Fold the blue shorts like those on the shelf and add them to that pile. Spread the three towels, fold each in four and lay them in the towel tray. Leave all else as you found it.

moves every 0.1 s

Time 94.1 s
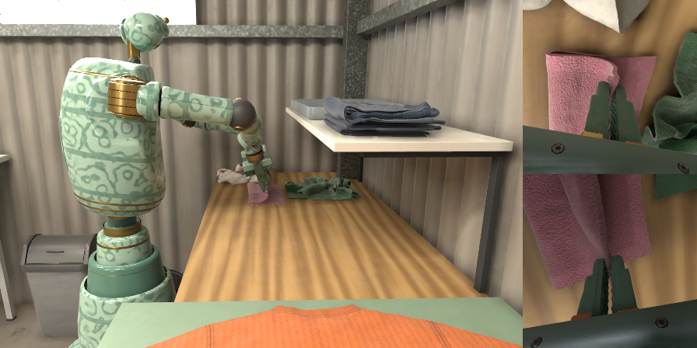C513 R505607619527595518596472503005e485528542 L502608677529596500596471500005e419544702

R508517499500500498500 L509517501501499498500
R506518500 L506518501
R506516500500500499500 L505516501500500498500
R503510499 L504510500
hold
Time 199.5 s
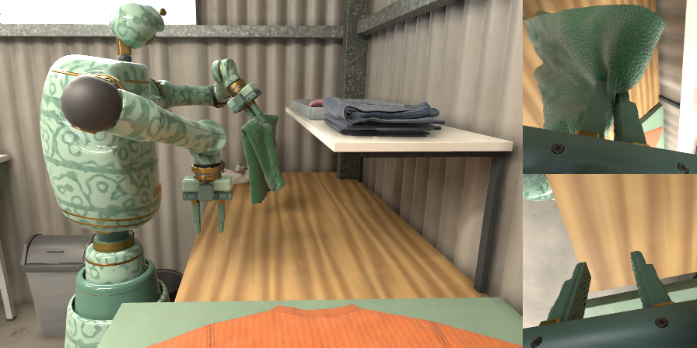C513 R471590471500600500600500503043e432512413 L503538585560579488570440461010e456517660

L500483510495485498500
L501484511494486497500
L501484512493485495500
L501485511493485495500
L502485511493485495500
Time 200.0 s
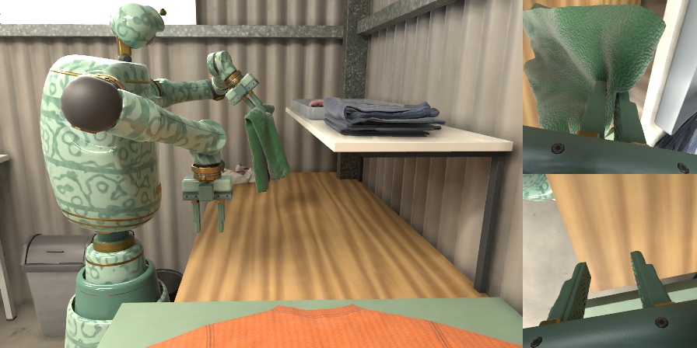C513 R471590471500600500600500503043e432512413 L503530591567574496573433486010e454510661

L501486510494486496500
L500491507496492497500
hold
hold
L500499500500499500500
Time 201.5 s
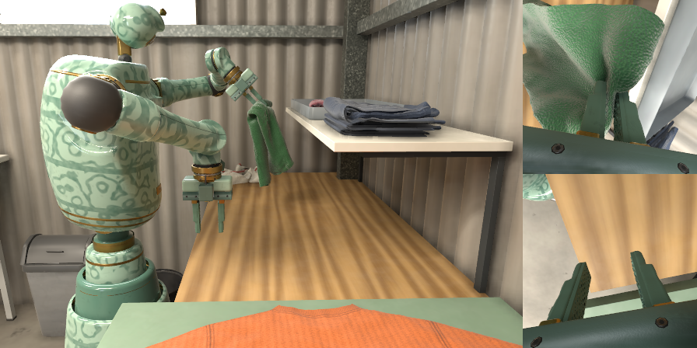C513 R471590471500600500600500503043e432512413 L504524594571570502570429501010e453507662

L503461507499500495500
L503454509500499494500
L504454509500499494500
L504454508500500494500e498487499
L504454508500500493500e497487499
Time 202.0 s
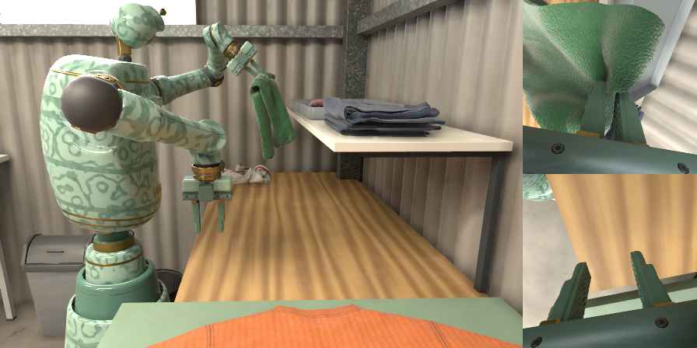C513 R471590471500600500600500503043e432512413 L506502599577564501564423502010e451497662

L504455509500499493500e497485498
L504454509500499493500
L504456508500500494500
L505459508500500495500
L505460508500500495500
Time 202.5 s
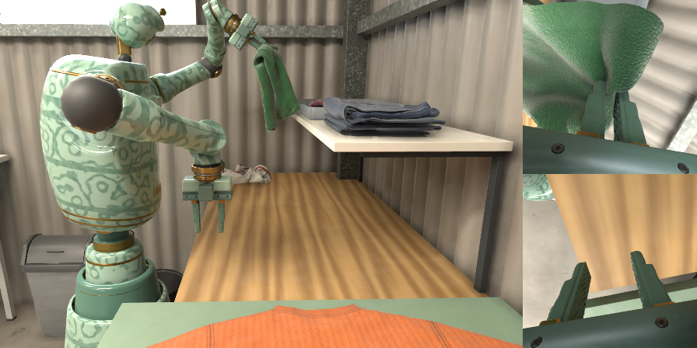C513 R471590471500600500600500503043e432512413 L509475604583556502555417502010e450489660

L505460508500500494500
L505460509500500494500
L505460509500500495500
L505460508500500495500
L504462507500500495500
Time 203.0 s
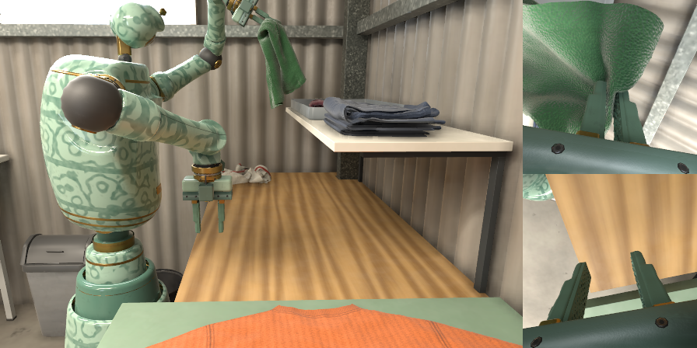C513 R471590471500600500600500503043e432512413 L512454609587549502549413501010e450481656

L502476505500499496500
hold
hold
hold
hold
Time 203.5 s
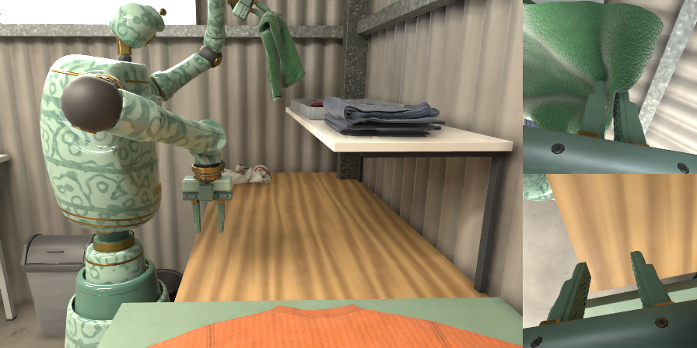C513 R471590471500600500600500503043e432512413 L512450609588547503547412501010e450479654

B501500500
B504502500
L500499500500501499500 B508504500
B513505500
B517507500
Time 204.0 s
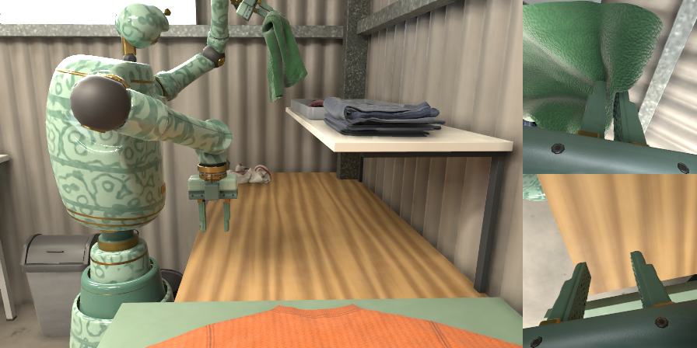C513 R475590473501600500600499503043e436512414 L516450611588547502547412501010e453479656

B520509499
L500500500 B522510499
B524510500
B526511500
B527511499
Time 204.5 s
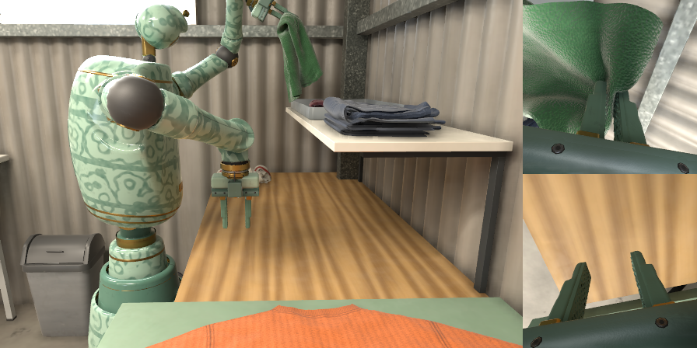C513 R486590478500600500600500503043e448512420 L528450616588547502547412501010e466479661

B527511499
B526511500
B524511500
B521509500
B519508500
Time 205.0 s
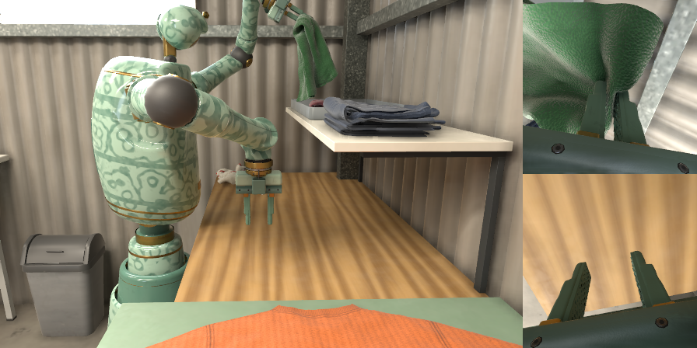C513 R501590485500600500600500502043e461512426 L543450623588547502547412501010e480479667

B516507500
B512505499
B507503500
hold
hold
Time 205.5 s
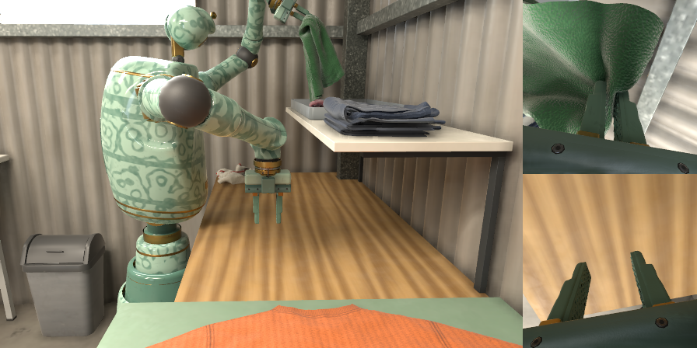C513 R505590487500600500600500502043e467512429 L547450625588547502547412501010e485479670

hold
hold
hold
hold
L511499501500500498500
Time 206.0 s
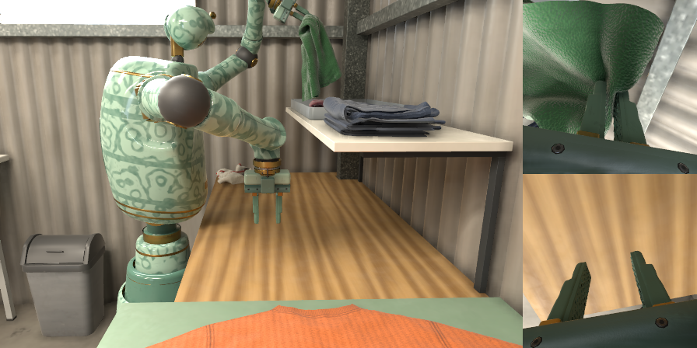C513 R505590487500600500600500502043e467512429 L548450625589547502547411501010e485479670

L523499502500500496500
L529500503500500496500
L528499502500500495500
L526498502500499495500
L526498502500499495500
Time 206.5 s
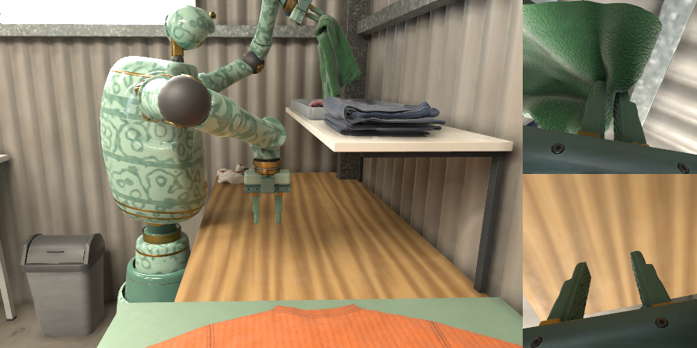C513 R505590487500600500600500502043e467512429 L562450626591542502542409501009e492485665

L527499503500500495500
L528499503500500496500
L527500501500500497500
L526502500500500497500
L527503500500500497500
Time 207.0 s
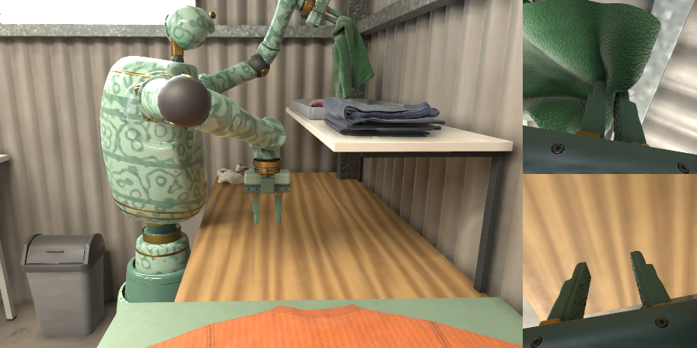C513 R505590487500600500600500502043e467512429 L577451628593538502538407500009e497488660

L527503500499500497500
L527503500
L527502500500500498500
L527502500500500497500
L526503500
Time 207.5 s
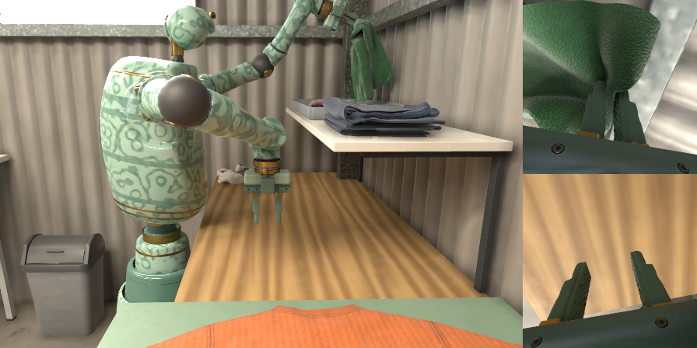C513 R505590487500600500600500502043e467512429 L595454628594535502535406501009e501489653

L523507500
L520510500
L519512500
L517512501
L510507500
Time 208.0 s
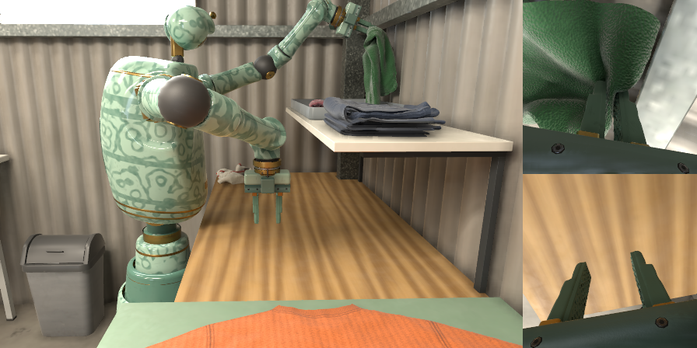C513 R505590487500600500600500502043e467512429 L606460628594535502535406500009e504490647

hold
hold
hold
hold
hold
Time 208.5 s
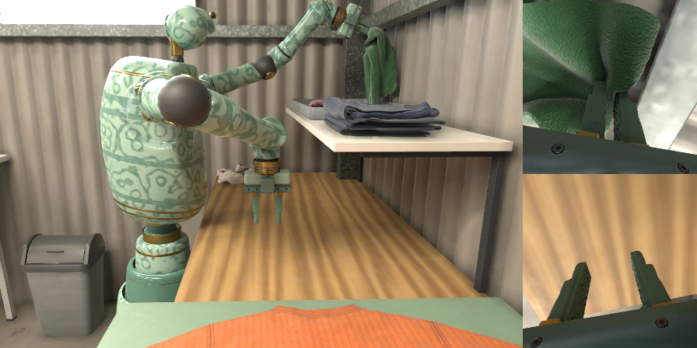C513 R505590487500600500600500502043e467512429 L606460628594535502535406500009e504490647

hold
hold
hold
hold
hold
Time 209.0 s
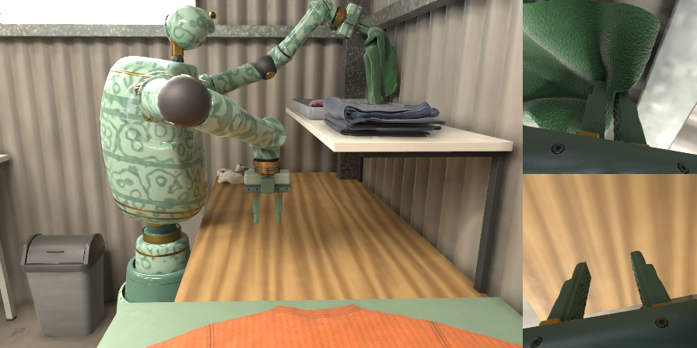C513 R505590487500600500600500502043e467512429 L606460628594535502535406500009e504490647

hold
hold
hold
hold
hold
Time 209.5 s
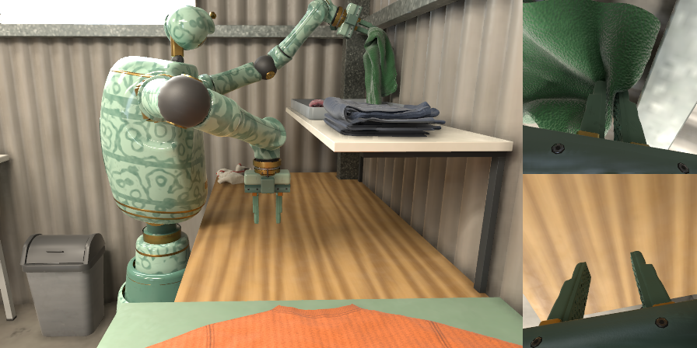C513 R505590487500600500600500502043e467512429 L606460628594535502535406500009e504490647

hold
hold
hold
hold
hold
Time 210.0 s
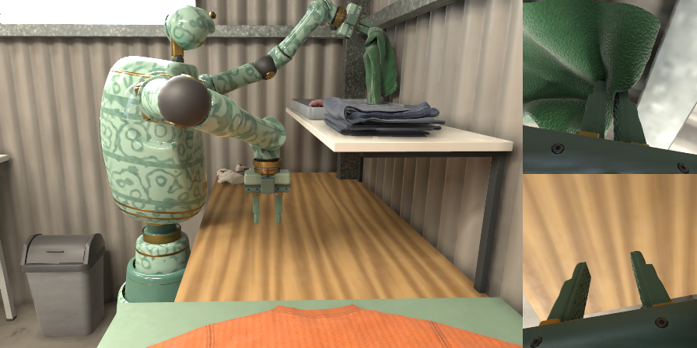C513 R505590487500600500600500502043e467512429 L606460628594535502535406500009e504490647

hold
hold
hold
hold
hold
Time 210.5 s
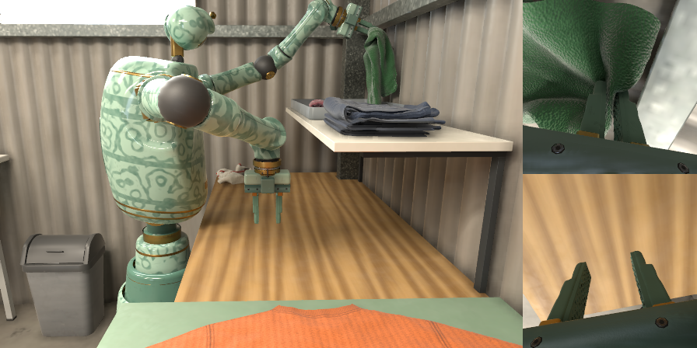C513 R505590487500600500600500502043e467512429 L606460628594535502535406500009e504490647

hold
hold
hold
hold
L504501503
L508503505
